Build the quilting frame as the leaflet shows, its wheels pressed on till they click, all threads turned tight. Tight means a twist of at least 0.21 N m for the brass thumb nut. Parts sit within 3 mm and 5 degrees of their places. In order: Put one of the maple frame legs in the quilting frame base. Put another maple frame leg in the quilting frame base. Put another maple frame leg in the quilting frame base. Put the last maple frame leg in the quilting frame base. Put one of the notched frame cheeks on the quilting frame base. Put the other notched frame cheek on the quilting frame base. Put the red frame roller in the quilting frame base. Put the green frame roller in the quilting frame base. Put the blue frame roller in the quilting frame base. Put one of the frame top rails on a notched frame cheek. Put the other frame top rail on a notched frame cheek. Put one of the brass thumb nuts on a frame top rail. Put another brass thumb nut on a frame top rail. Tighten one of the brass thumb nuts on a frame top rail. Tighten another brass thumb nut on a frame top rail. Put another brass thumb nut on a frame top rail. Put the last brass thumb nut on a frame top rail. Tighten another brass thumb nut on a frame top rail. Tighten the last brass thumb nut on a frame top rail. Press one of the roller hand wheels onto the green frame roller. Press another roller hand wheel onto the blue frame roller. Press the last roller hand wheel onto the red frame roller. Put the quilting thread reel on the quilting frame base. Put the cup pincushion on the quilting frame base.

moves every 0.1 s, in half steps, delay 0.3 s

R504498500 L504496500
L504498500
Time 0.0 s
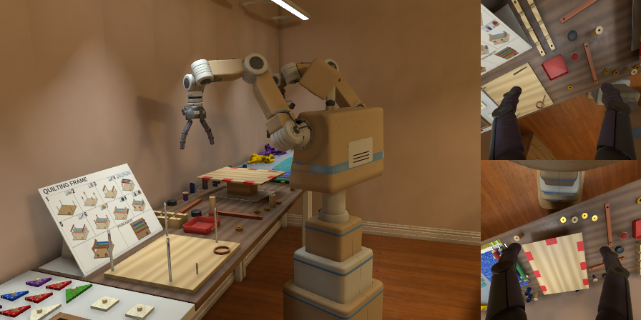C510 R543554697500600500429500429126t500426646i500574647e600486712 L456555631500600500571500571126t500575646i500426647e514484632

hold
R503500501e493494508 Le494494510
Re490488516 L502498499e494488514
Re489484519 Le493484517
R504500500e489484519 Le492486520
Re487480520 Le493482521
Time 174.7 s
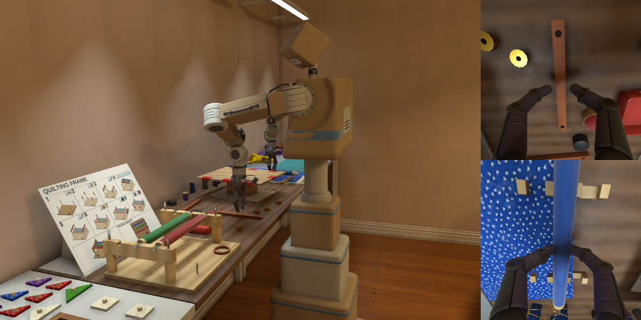C510 R543623810500600500453500412021t500483645i500520646e583520789 L496628653500600500458500409029t500523646i500478647e477529612

L503514496
hold
hold
hold
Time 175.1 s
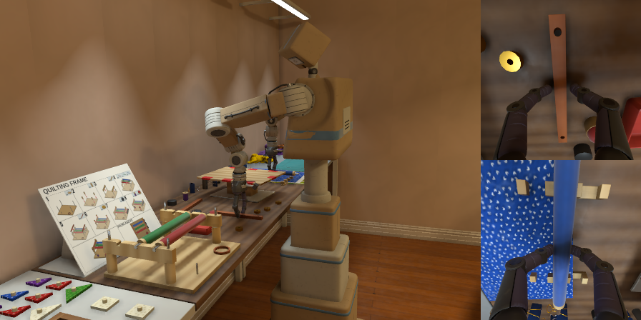C510 R543623810500600500453500412021t500483645i500520646e583520789 L496635652500600500458500409029t500523646i500478647e478533612

Lt500495500i500505500
hold
Lt500495500i500505500
Lt500495500i500505500
Lt500495500i500505500
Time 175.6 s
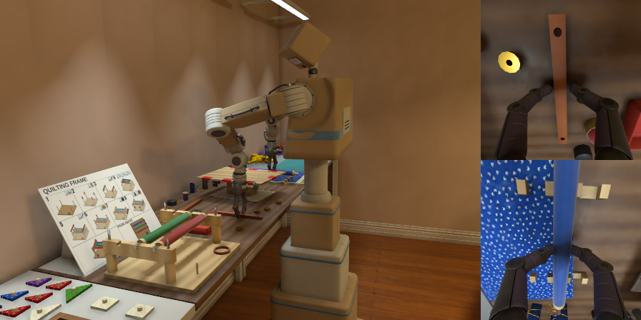C510 R543623810500600500453500412021t500483645i500520646e583520789 L496635652500600500458500409025t500521646i500479647e479534612

Lt500499500i500501500
Lt500489495i500518492
Lt500478488i500533481
Lt500470482i500543471
Lt500471484i500541473
Lt500472484i500542473
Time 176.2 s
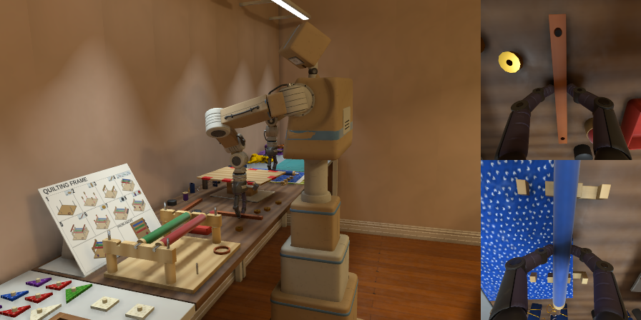C510 R543623810500600500453500412021t500483645i500520646e583520789 L496635652500600500458500409016t500516646i500484647e479533612

hold
hold
R500480491500488500500 L502480499
R496464482500472500500 L502458499
R489442472500454500500 L499432498e488450499
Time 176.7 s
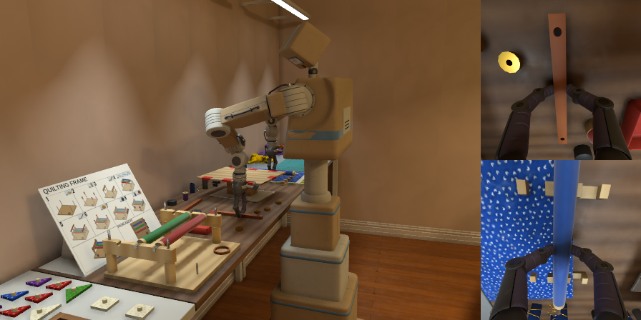C510 R543623810500600500453500412021t500483645i500520646e583520789 L496635652500600500458500409013t500514645i500485646e479534612

R484428461500438500500 L500414496e487436495
R481420451500426500500i500447459 L501396497e488426493
R479426448500420500500 L501388497e491424491
R481444451499418498500 L501390497e497412495
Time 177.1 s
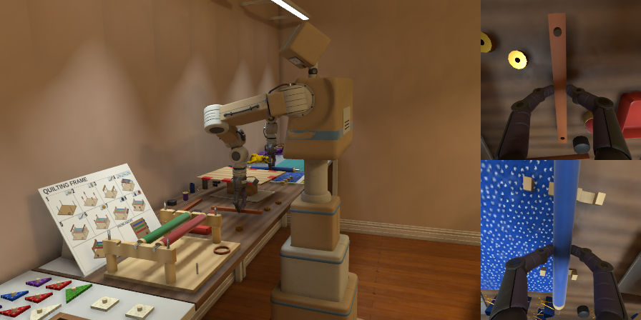C510 R542617807500600500470500405021t500483645i500520646e584517790 L496628652500600500458500409013t500514645i500485646e477528611

R481462456499418498500 L501400497e504410498
R482476458500418500500 L502418499e505426496
R484482457500418500500 L502442499e508444498
R483484455498418501500 L501466497e506466499
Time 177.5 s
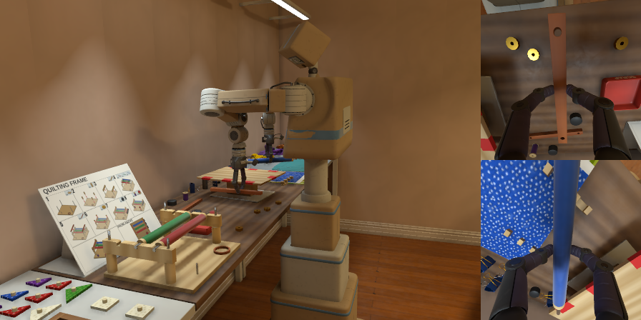C510 R537603797500600500525500403021t500483645i500520646e585508790 L496606652499600501458500409013t500514645i500485646e475512610

R481486451498418501500
R481486451500420500500
R479486452500420500500
R480486454500420500500
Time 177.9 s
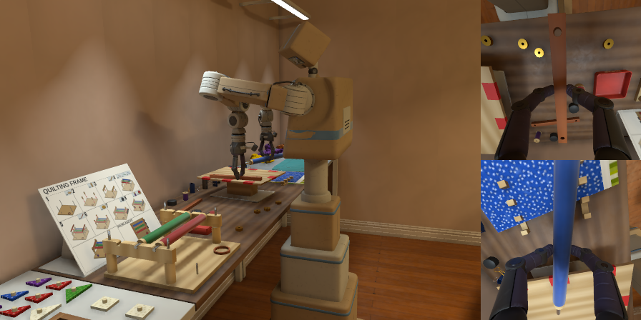C510 R533600789500600500575500434021t500483645i500520646e581504788 L496593652500600500458500409013t500514645i500485646e477499609

R480488454498418501500
R483488455500418500500e470496488
R483488455500420500500e470500488
R482488453500420500500
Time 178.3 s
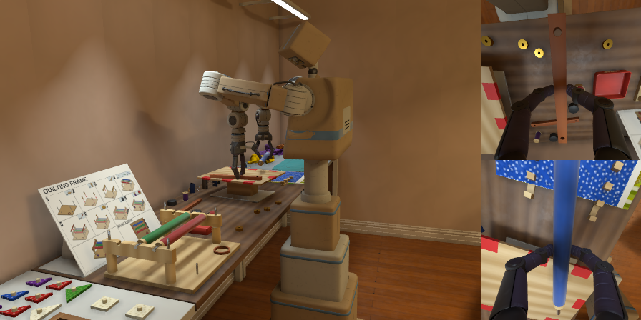C510 R529598779500600500599500487021t500483645i500520646e576502786 L496593652500600500458500409013t500514645i500485646e477499609

R480486454498418501500
R482486453498418501500
R482486453500418500500
R482488453500420500500
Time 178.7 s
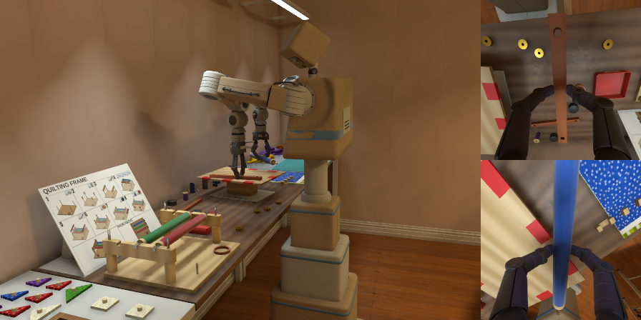C510 R525596770500600500589500545021t500483645i500520646e570501784 L496593652500600500458500409013t500514645i500485646e477499609

R482488453500420500500
R483488455498422501500
R483488460498428501500t500535479i500447458e470480475
R487490469500442500500e473484477
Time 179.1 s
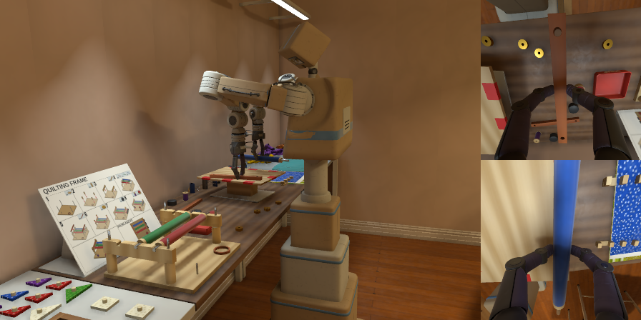C510 R521594761501600500550500587021t500483645i500520646e564498780 L496593652500600500458500409013t500514645i500485646e477499609

R491490478501458502500
R498494486500480500500
hold
R501496497500500500500
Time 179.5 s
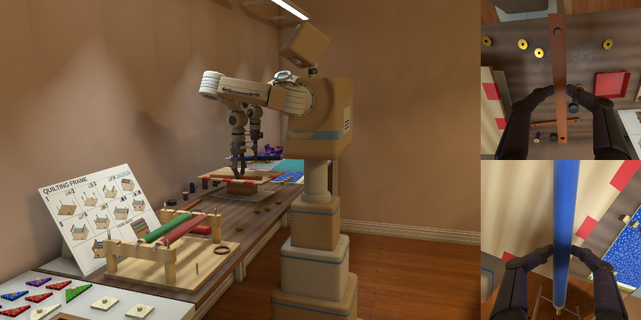C510 R517592753501600500501500600021t500483645i500520646e558495775 L496593652500600500458500409013t500514645i500485646e477499609

hold
hold
hold
B500502504
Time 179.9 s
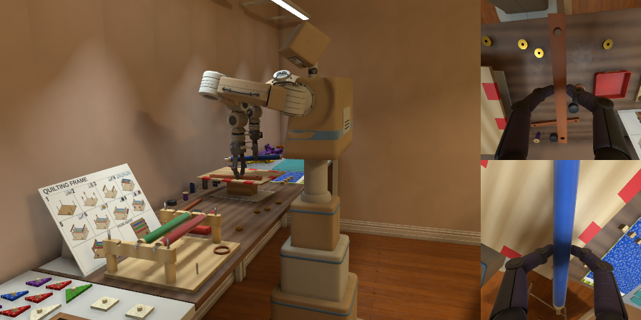C510 R516592752501600500492500600021t500483645i500520646e557494774 L496593652500600500458500409013t500514645i500485646e477499609

B502510516
B503520533
B505530549
B505537560
R502496495 B506543569
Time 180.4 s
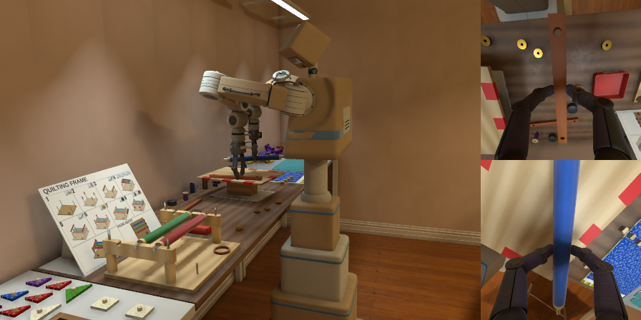C510 R514592750500600499490501600021t500483645i500520646e554494773 L496593650500600500459499409013t500514645i500485646e477499606

B505543569
B505540566
B505534556
B504526542
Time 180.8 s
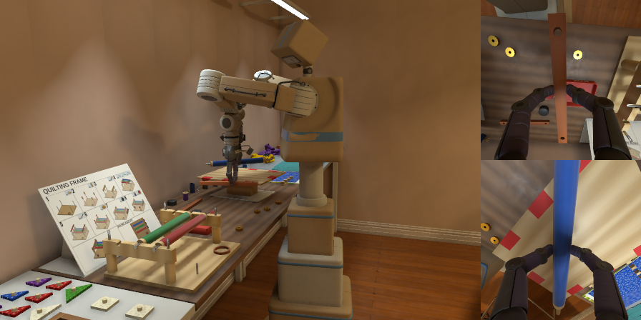C510 R491592724501600500474500597021t500483645i500520646e527494754 L489593623500600500475500403013t500514645i500485646e478499576

L503496505 B503517527
B502508513
B504507514
B508514528
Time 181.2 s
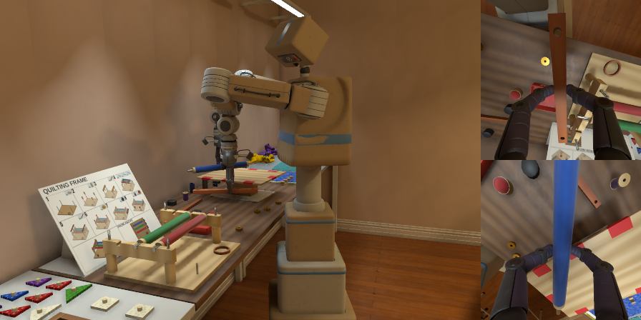C510 R473592696501600500459500591021t500483645i500520646e504494732 L488593596500600500491500400013t500514645i500485646e485499549

B513524545
B517531558
B520535566
B520536569
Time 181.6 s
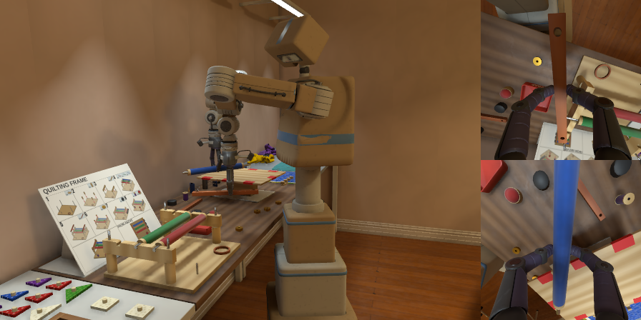C510 R468592689500600499453501588021t500483645i500520646e496494724 L488593589500600499497499400013t500514645i500485646e487499540

B520536568
B517531558
B515526548
B509517531
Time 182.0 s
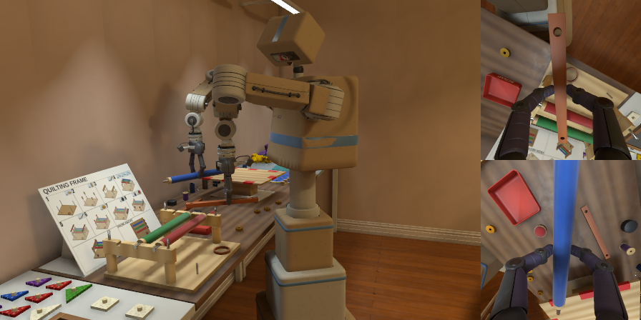C510 R449592653501600500438500578021t500483645i500520646e471494695 L487593559500600500515500401013t500514645i500485646e496499513

B505508515
B505505513
B511509524
B519515540
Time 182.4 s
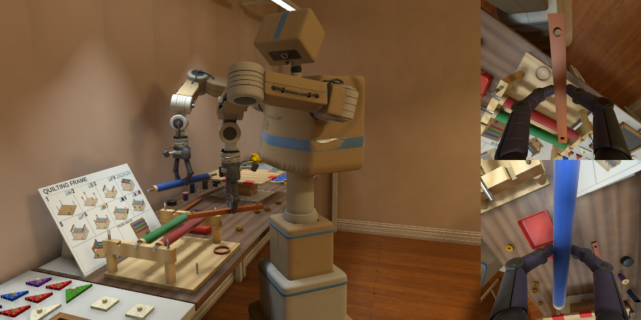C510 R440592626501600501428500569021t500483645i500520646e455494671 L491593538500600500529500404013t500514645i500485646e505499494

B525521554
B529525564
B532528570
B531527567
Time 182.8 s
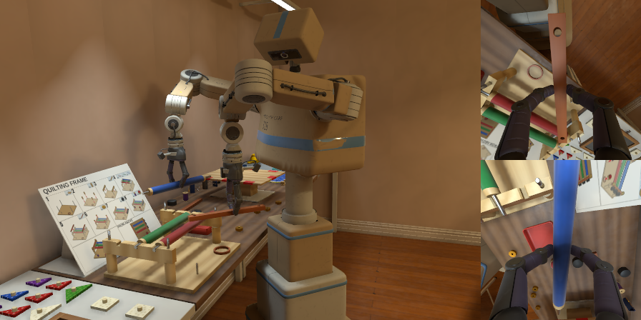C510 R435592615500600499423501564021t500483645i500520646e447494659 L492593531500600499535499406013t500514645i500485646e510499486

B529525563
B524520551
Lt500473485i500542472 B518514538
B509507519
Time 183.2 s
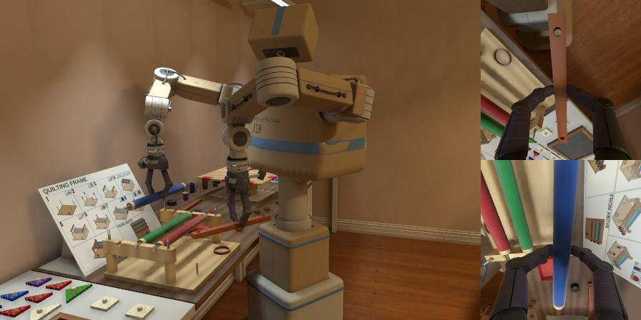C510 R425592576501600500412500548021t500483645i500520646e429494623 L497593504500600500553500415013t500514645i500485646e523499465

hold
hold
hold
hold
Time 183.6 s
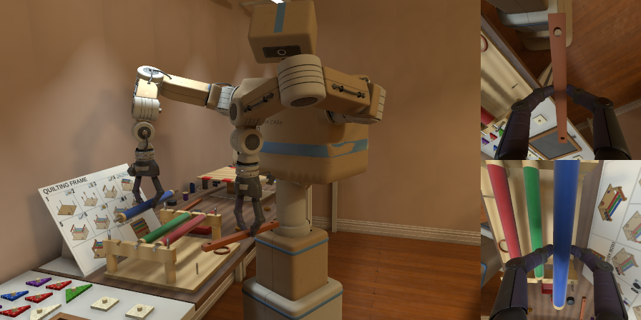C510 R423592553500600501407500538021t500483645i500520646e421494600 L503593490500600500562500422013t500514645i500485646e533499454

hold
hold
hold
hold
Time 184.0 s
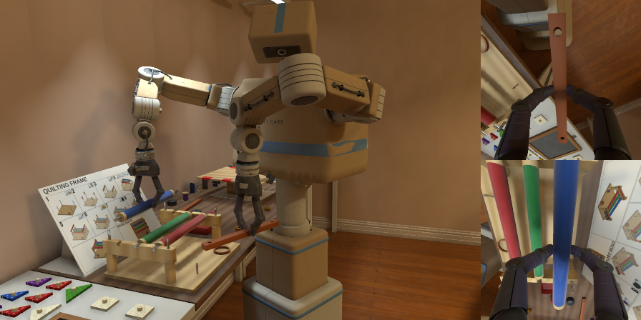C510 R423592554500600500407500538021t500483645i500520646e421494600 L503593491500600500562500421013t500514645i500485646e533499454

hold
hold
R506514504508500498500
R508534507513500496500
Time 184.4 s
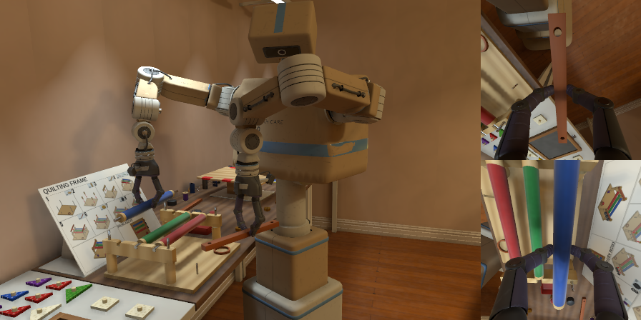C510 R423592554500600500407500538021t500483645i500520646e421494600 L503593491500600500562500421013t500514645i500485646e533499454

R507540505512500497500
R506536504
R506520504502500499500
R504504503500500500500
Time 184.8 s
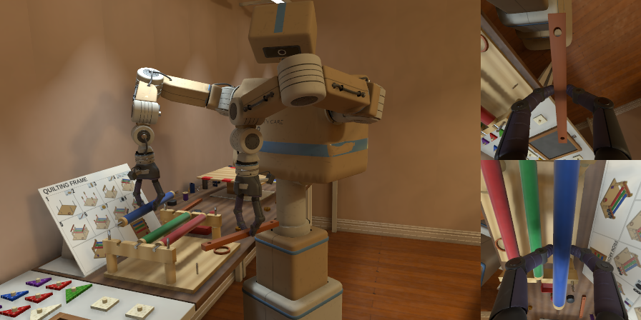C510 R424596555502600505407500538021t500483645i500520646e421497597 L503593491500600500562500421013t500514645i500485646e533499454

hold
hold
R502506499t500535480i500447457
R502516499
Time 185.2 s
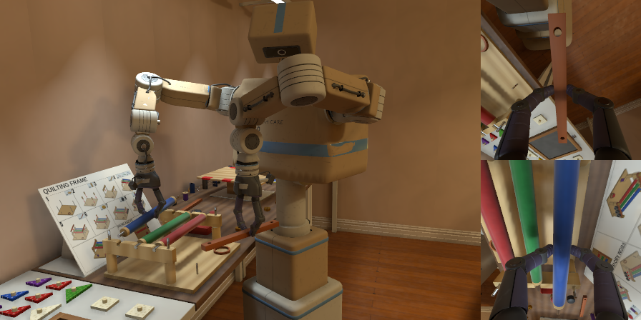C510 R424601555503600508407500538021t500483645i500520646e421500594 L503593491500600500562500421013t500514645i500485646e533499454

R503520501
R503518501498498501500
R501514497
R500510496
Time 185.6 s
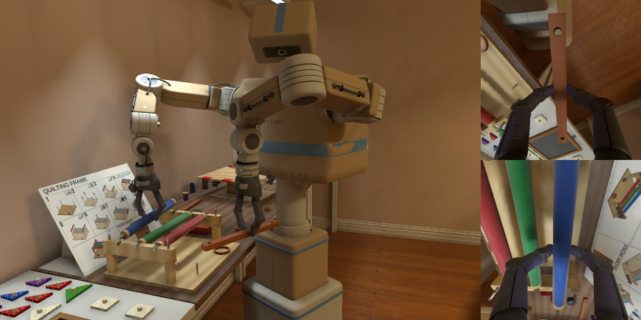C510 R424604555503600508407500538021t500482645i500520646e421501594 L503593491500600500562500421013t500514645i500485646e533499454

R500504496
R502502495498500501500
R503504496495500503500
R504508500493500503500
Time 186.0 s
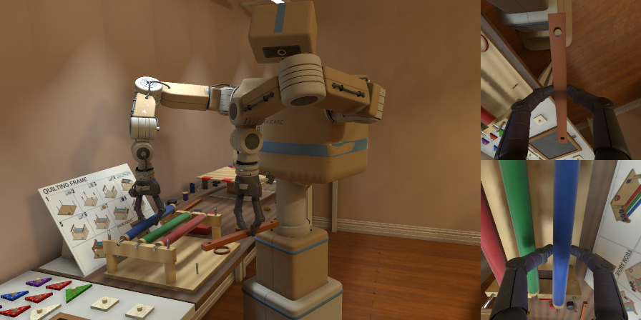C510 R423607554503600507407500537021t500482645i500520646e421504593 L503593491500600500562500421013t500514645i500485646e533499454

R504508505491500504500
R503508505491500504500
hold
hold
